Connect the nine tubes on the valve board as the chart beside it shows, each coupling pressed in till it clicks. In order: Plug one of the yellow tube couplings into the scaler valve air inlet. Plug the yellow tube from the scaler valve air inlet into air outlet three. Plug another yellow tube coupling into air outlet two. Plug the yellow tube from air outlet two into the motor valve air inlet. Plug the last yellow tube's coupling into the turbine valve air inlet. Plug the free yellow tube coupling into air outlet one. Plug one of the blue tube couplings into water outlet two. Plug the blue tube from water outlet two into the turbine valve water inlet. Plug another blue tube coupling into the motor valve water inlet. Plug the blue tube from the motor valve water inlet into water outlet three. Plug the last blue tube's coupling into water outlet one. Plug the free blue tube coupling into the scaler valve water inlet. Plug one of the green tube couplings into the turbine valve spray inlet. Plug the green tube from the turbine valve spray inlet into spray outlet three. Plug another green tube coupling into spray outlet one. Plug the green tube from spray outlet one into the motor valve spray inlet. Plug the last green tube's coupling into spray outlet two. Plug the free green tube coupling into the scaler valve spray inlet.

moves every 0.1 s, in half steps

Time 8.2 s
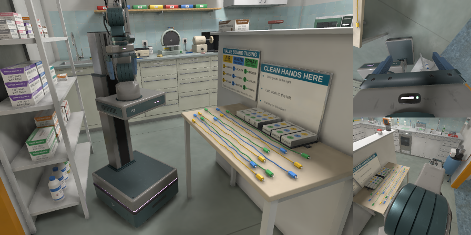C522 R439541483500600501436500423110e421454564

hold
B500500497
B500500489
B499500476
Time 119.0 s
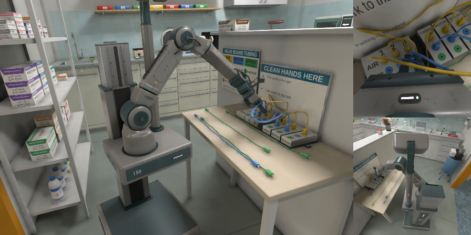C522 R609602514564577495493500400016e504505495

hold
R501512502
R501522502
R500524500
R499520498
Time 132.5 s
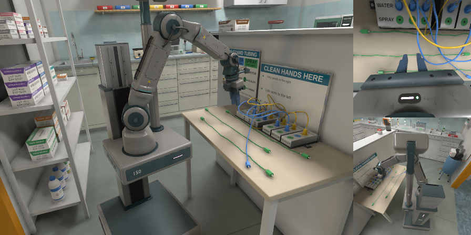C522 R570589511515599501545494411024e491492473

R478506389481462539500
R478508387480462537500
R481514384476464535500e529514486
R483522383473464530500
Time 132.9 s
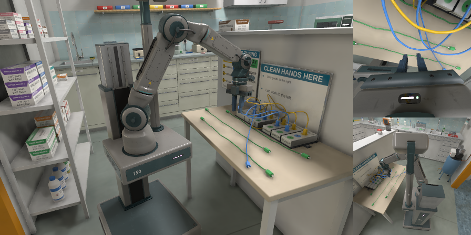C522 R565591487490599487568497427024e496494468

R486530381467462527500
R490534376464462522500
R491536377463462520500
R491538377463462520500
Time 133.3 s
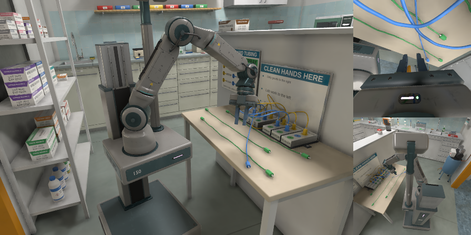C522 R563597462481590460586496450024e501498466

R493540380462462519500
R495538386462462519500
R497536402465466516500
R499534421470472513500
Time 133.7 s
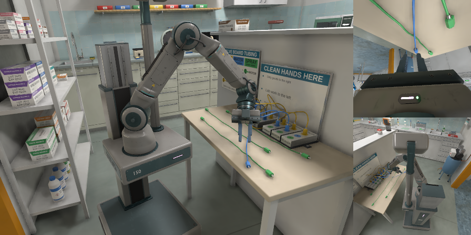C522 R562605439484574434597498475024e508502465

R499528448479478508500
R501522474485484504500
R502514489491490502500
hold
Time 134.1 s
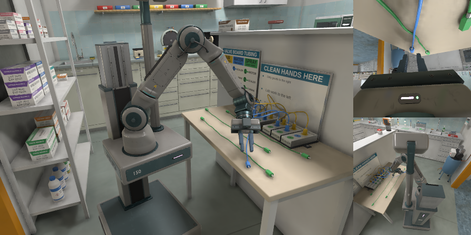C522 R562609432490565425599500487024e511505466

hold
hold
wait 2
R496508488499502498500
R495516476
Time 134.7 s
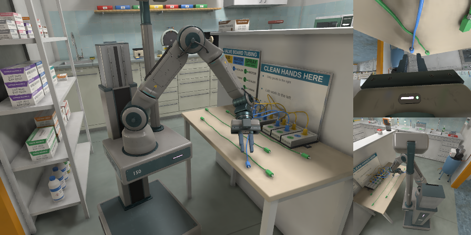C522 R562610431490565424599500488024e512505466

R493524468500502500500
R495524466500502500500
R496522471
R496518478
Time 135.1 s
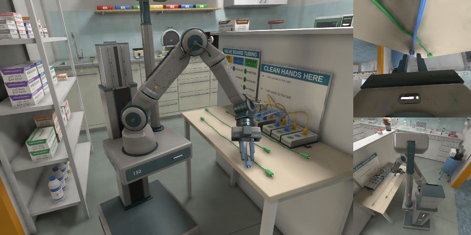C522 R561615424489564424599500486024e514507464

R496512485
R498506491
hold
hold
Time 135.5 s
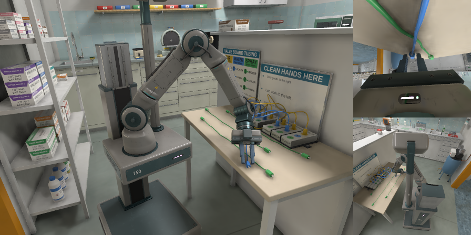C522 R560617422489564424599500486024e515508463

R500500500500500500476
hold
hold
hold
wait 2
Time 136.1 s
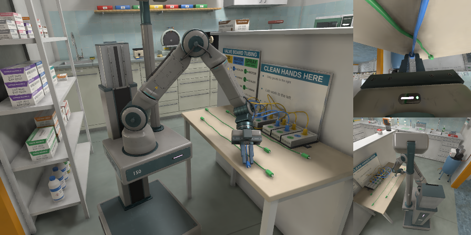C522 R560617422489564424599500486016e515508463

R501484502506504498500
R502470503515508496500
R509460508524510495500
R519460516531512492500
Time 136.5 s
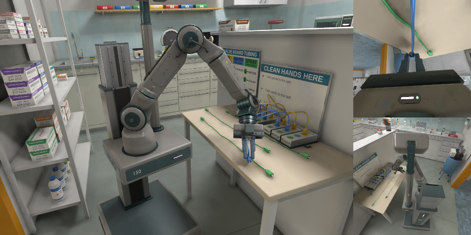C522 R562611424487573433598499480016e510504460

R532464523536516488500
R543470528542520486500
R551474532545520484500
R555476534547520483500
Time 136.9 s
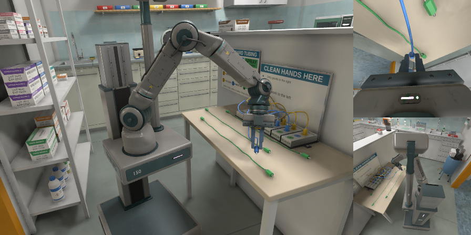C522 R571605430488591460594497466016e506501453

R556476535547520480500
R559478536547522480500
R563480538546522478500
R570486540545520477500
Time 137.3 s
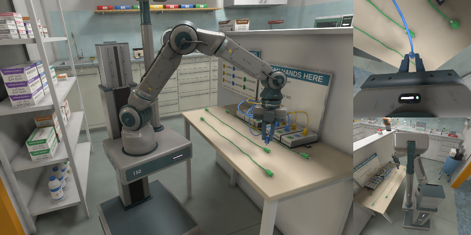C522 R584600438499600494587498451016e505502445

R577490540543520473500
R583494541541520472500
R587496543540520470500
R587496543540522470500
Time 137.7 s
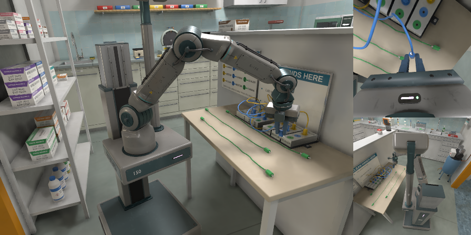C522 R599599446517597519580498440016e508507437

R584498542537520470500
R580502540534518472500
R572508544528516477500
R566512546521514482500
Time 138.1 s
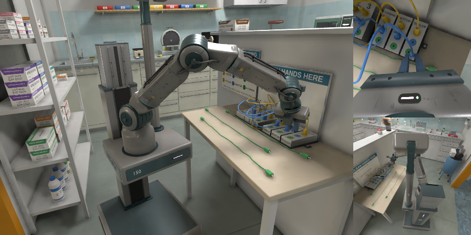C522 R616599455538585537571499429016e512514430

R555516544516510485500
R543518538512506489500
R527514527507504492500
R519508518504502495500
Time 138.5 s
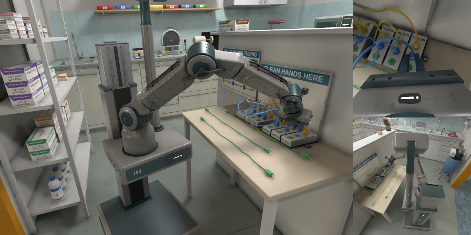C522 R626602463547577542567500425016e518520429

R509504508
hold
hold
hold
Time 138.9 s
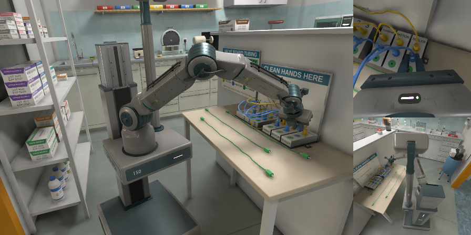C522 R627602464548577543567500425016e518521429

hold
hold
hold
R499510498
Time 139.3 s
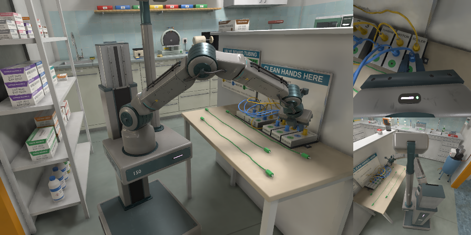C522 R627602464548577543567500425016e518521429

R499518498501500502500
R499522498
R500520500
R500522500
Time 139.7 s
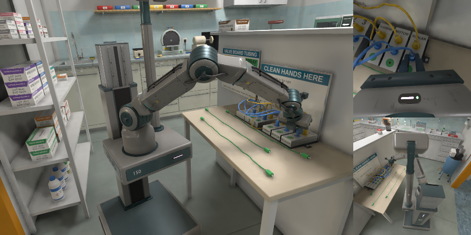C522 R626607464547577543567501425016e520523428

R500524500
R500530500
R500534500
R500532500
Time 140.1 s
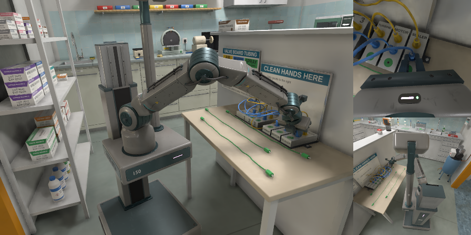C522 R626609464549575544567500425016e520525427

R500520500
R500510500
R500500500
R500498500
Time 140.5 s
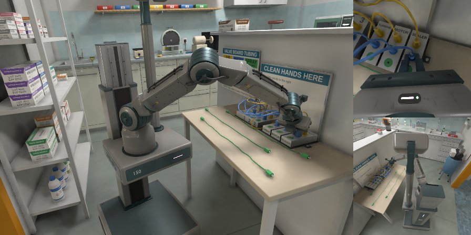C522 R627609464548576544567501425016e520525427

hold
hold
R500498500500500500510
R500498500500500500508
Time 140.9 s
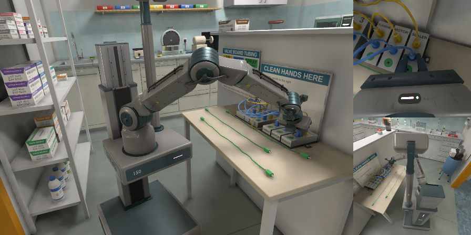C522 R627609464547577543567501425026e520525428

hold
hold
R492490493
R481472484
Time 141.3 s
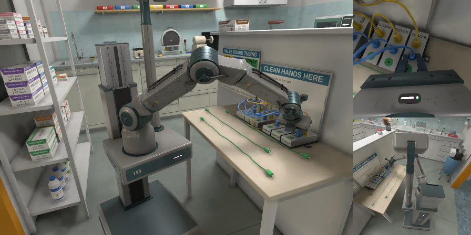C522 R626608463547577543566501425024e520524428

R467450472498498501500e464460499
R456434461495496504500
R445430453490492507500
R436438448485486514500
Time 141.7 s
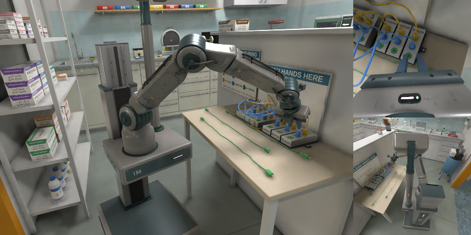C522 R616594454543580541570500428024e510514428

R431452454479480518500
R429470461471474521500
R429486475464470522500
R432500486459468523500
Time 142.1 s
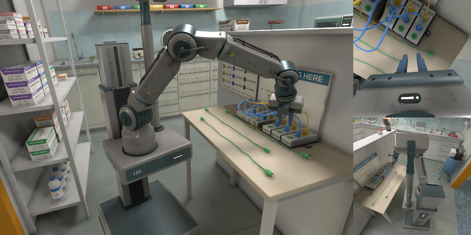C522 R601589447524593528582496443024e504506432

R433506497459468523500
R433506500459468523500
R436506500458468521500
R438506501455466521500
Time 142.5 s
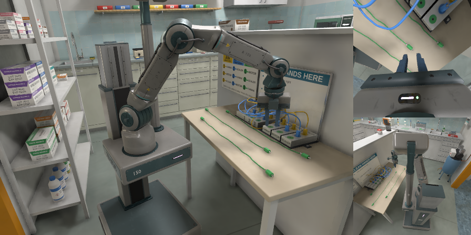C522 R587590446506600503594496465024e501501442

R448510504456466518500
R459514508456468515500
R475524513456470511500
R492532519455468506500
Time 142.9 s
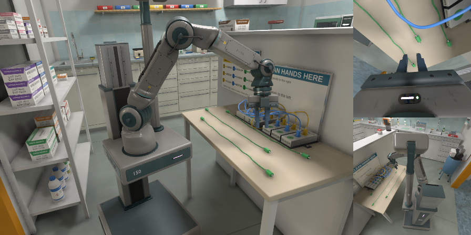C522 R580593448500596471599497489024e501499452

R504538522454468502500
R509540523454468499500
R513540525453468497500
R515540526455468496500
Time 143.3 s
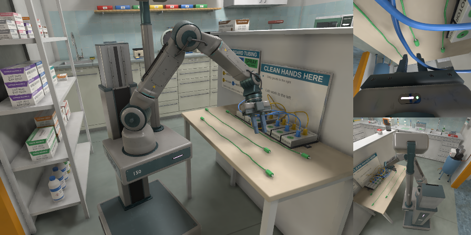C522 R582602453511581442599497514024e507502462

R512540523460472497500
R510536517466476498500
R508530511473482497500
R504522505483488498500
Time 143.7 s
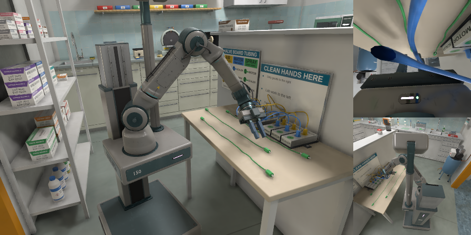C522 R584609456523566428595500531024e514507472

R501512502493494498500
hold
R498502501500498500500
hold
